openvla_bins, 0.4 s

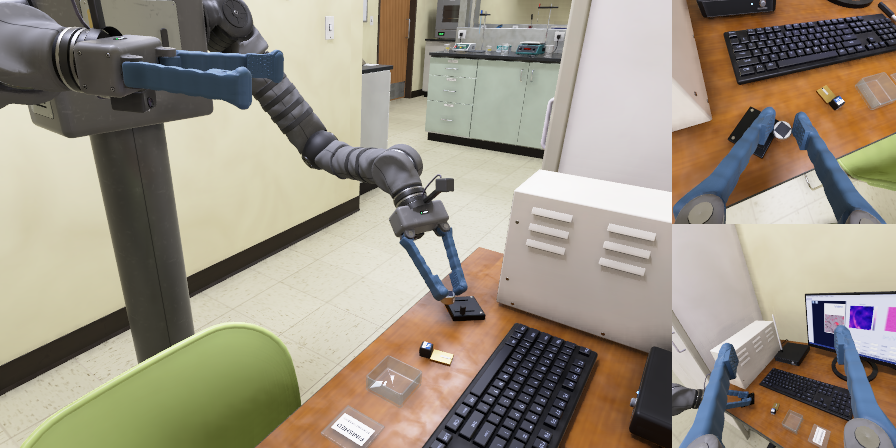R -78 -148 472, 99 10 -6, -10 44 -89, 124. L 197 112 822, 32 88 -36, -91 17 -38, 24. Camera 1232, 0 -91 -40

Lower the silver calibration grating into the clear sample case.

128 128 128 128 128 128 255 88 148 69 129 157 140 39
